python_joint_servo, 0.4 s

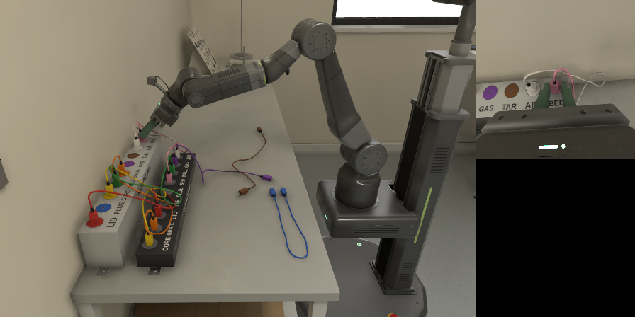R joints -10 36 68 -14 32 20, 778 35 128, 70 0 -71, -1 -100 0, 22. Torso joints 253. Base. Camera 494 1053 567, -1 -89 -46, -100 1 0
arm.servo_j([-0.177, 0.637, 1.179, -0.244, 0.563, 0.344])
arm.gripper.move(0.022)
torso.move(0.253)
base.move(0.000, 0.000, 0.000)

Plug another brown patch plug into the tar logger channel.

arm.servo_j([-0.180, 0.522, 1.228, -0.206, 0.662, 0.228])
